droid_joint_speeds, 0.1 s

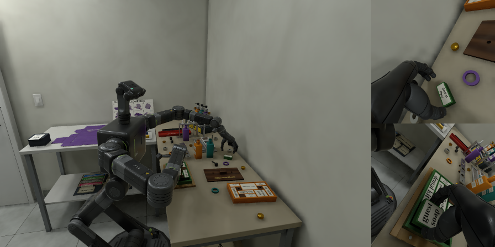R joints 85 35 -87 124 96 -57 -22, 285 4 62, 0 0 -100, -30 95 0, 54, tips 15 12 124, 24 81 126, 7 81 125, -10 43 56, -22 42 51. L joints 98 54 -102 76 91 -46 6, 620 341 68, 0 0 -100, -96 29 0, 68, tips 15 -5 125, 24 -88 126, 6 -89 125, -10 -40 66, -21 -40 59. Torso joints 268. Base. Camera 476 -1008 719, -11 94 -32, 99 12 0

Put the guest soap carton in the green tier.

[-0.01, 0.01, 0.00, -0.01, 0.00, 0.00, -0.03, 0.59, 0.000, 0.000, 0.000, 0.000, 0.000, 0.000, 0.000, 0.000, 0.000, 0.000, 0.000, 0.000, 0.000, 0.000, 0.000, -0.08, -0.01, -0.01, -0.02, -0.02, 0.08, 0.00, 0.29, 0.000, 0.000, 0.000, 0.000, 0.000, 0.000, 0.000, 0.000, 0.000, 0.000, 0.000, 0.000, 0.000, 0.000, 0.000, 0.000, 0.000, 0.000, 0.00]
